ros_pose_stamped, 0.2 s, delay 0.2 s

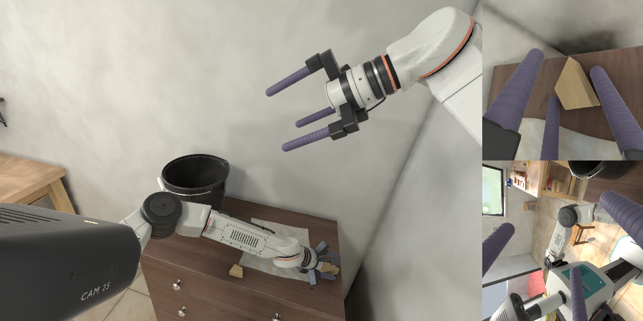R 499 -142 610, 14 81 -57, 86 -39 -34, 116. L 656 -351 38, 47 -67 -58, -87 -26 -41, 68. Camera 51 -180 759, 84 25 -49, 30 -95 3
right_pose: {position: {x: 0.4991, y: -0.1416, z: 0.6102}, orientation: {x: -0.782, y: -0.415, z: -0.286, w: 0.366}}
right_gripper: {position: 0.1160}
left_pose: {position: {x: 0.6561, y: -0.3506, z: 0.0381}, orientation: {x: 0.654, y: -0.601, z: 0.449, w: 0.099}}
left_gripper: {position: 0.0677}

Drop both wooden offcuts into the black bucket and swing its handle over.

right_pose: {position: {x: 0.4985, y: -0.1411, z: 0.6105}, orientation: {x: -0.782, y: -0.416, z: -0.286, w: 0.366}}
left_pose: {position: {x: 0.6563, y: -0.3510, z: 0.0335}, orientation: {x: 0.655, y: -0.601, z: 0.448, w: 0.099}}
left_gripper: {position: 0.0355}
